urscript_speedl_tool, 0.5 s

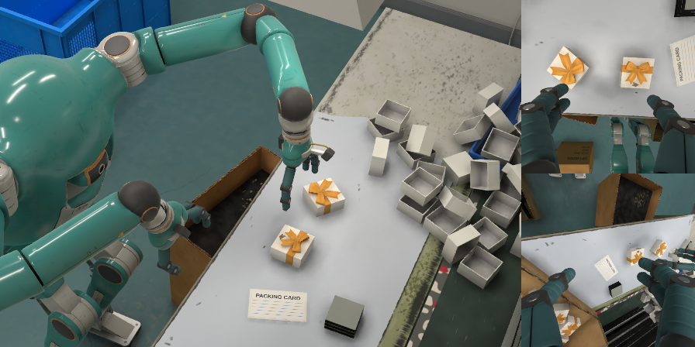R -98 1173 895, 30 90 32, 43 -43 80, 90, tips 0 -57 146, 12 50 147, -12 50 147. L 132 1258 1133, 10 99 -5, -45 0 -89, 112, tips 0 66 146, 12 -64 147, -12 -64 147. Camera 2157, 3 73 68, 100 -4 0

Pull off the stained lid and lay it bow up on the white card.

speedl(in_tool([0.028, 0.001, 0.024, -0.66, -0.16, 0.07]), a=5) # right
rq_move(128) # right
set_thumb([0.000, 0.026, 0.000]) # right
set_index([0.000, -0.017, 0.000]) # right
set_middle([0.000, -0.017, 0.000]) # right
speedl(in_tool([0.037, 0.119, 0.127, 0.01, 0.16, 0.00]), a=5) # left
rq_move(49) # left
set_thumb([0.000, -0.002, 0.000]) # left
set_index([0.000, 0.001, 0.001]) # left
set_middle([0.000, 0.001, 0.001]) # left
